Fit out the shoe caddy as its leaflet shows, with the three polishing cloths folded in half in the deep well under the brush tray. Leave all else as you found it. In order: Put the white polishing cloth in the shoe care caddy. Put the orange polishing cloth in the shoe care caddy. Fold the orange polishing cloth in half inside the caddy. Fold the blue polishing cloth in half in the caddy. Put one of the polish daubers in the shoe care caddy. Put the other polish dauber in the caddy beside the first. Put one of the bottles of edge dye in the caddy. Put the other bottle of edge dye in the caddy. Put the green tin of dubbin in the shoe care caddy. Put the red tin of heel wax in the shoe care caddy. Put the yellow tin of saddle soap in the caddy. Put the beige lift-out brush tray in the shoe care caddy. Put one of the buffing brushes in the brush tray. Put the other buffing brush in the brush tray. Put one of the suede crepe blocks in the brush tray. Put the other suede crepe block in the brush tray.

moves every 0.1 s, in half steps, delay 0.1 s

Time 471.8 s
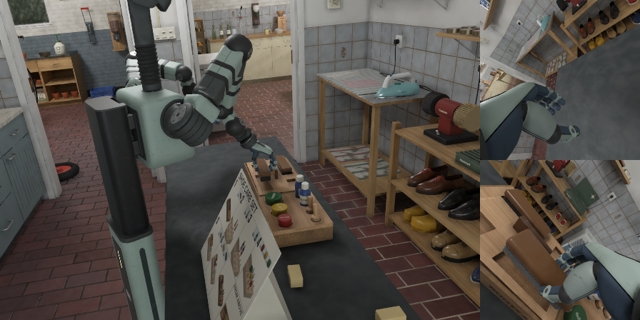C523 R509648581500600500599500516037t514512605i518561605m504561605r490560602e494538562 L456631675500600500434500425041t513487605i517434605m503434606r490434602e381556671

R499506496e514514500
Re507508499
hold
hold
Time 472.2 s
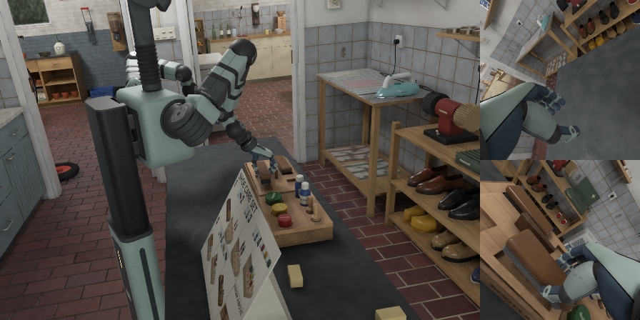C523 R509650581500600500599500516037t514512605i518561605m504561605r490560602e496541562 L456631675500600500434500425041t513487605i517434605m503434606r490434602e381556671

hold
Rt499523495
hold
R502498496
hold
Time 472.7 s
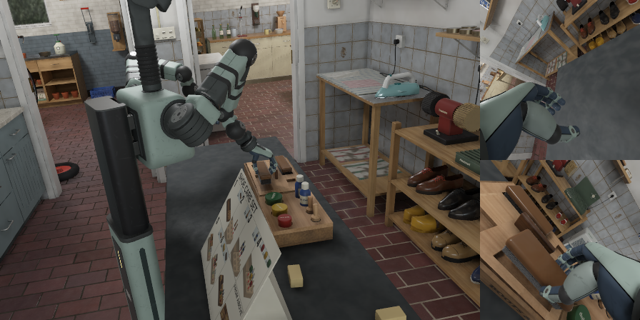C523 R509650581500600500599500516037t513512605i518561605m504561605r490560602e496541562 L456631675500600500434500425041t513487605i517434605m503434606r490434602e381556671

hold
R499500496
hold
hold
R500502497500498500500
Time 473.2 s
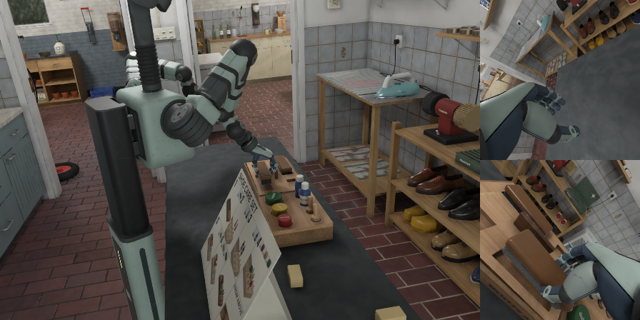C523 R509650580500600500599500516036t513512605i518561605m504561605r490560602e496541562 L456631675500600500434500425041t513487605i517434605m503434606r490434602e381556671

R500504497
R500508497501498499500
R497512497501498499500
R497514497500496500500
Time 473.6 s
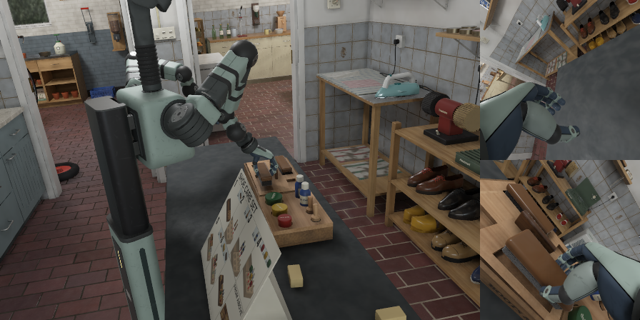C523 R509652580500600500598500518036t513512605i518561605m504561605r490560602e497542563 L456631675500600500434500425041t513487605i517434605m503434606r490434602e381556671

R499514496
R499512496501498501500
R500508497
R500508497
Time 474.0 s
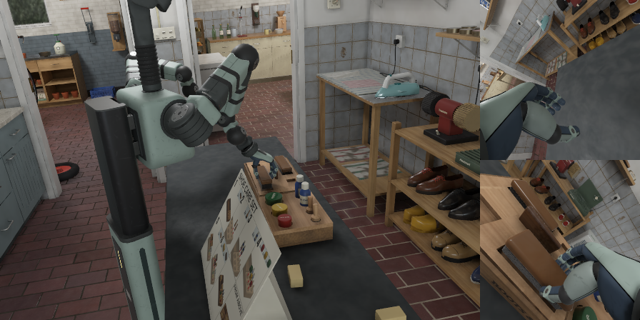C523 R509655580500600501598500520037t513512605i518561605m504561605r490560602e498545564 L456631675500600500434500425041t513487605i517434605m503434606r490434602e381556671

R499508496
R499508499
R499506499
R500506497
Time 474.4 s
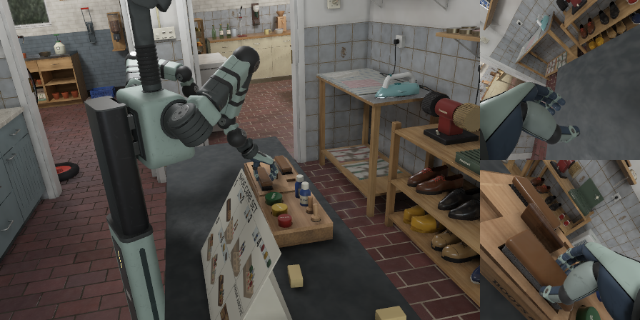C523 R509657580500600500598500520036t513512605i518561605m504561605r490560602e498547565 L456631675500600500434500425041t513487605i517434605m503434606r490434602e381556671

R500506497
R500506497e508512500
R499504496e511514497
Re510510499
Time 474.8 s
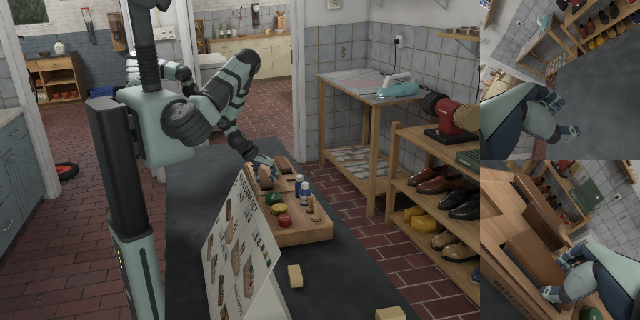C523 R509659580500600500598500520037t513512605i518561605m504561605r490560602e499549566 L456631675500600500434500425041t513487605i517434605m503434606r490434602e381556671

R499500499
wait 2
Rt499517497i499492499m500495499r500497499
Rt500506500i500497500m500498500r500499500
Rt500499500i500501500m500501500r500501500
hold
Ri500501500m500501500r500501500
Rt500499500i500501500m500501500r500501500
